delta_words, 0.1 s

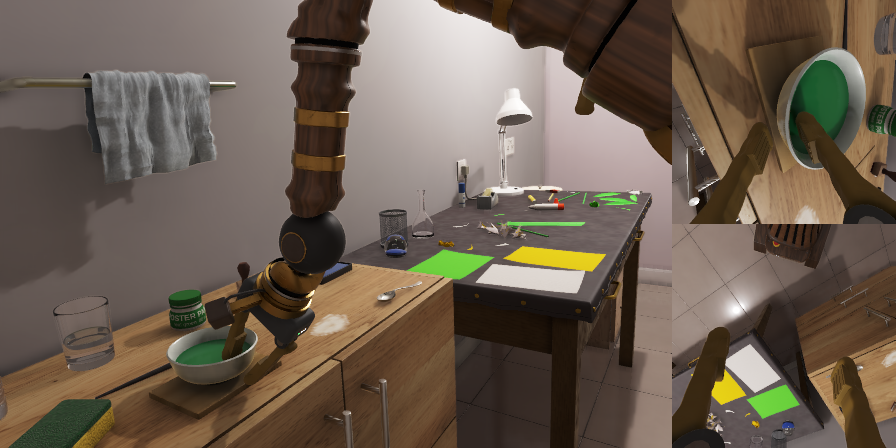R 416 10 737, 0 100 0, -99 0 -14, 100. L -140 297 584, -50 81 31, -69 -59 42, 26. Camera 340, -2 21 98, 100 7 0

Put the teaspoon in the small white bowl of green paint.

R right 0 tipaway 0 L right 6 up 10 near 5 tipright 1
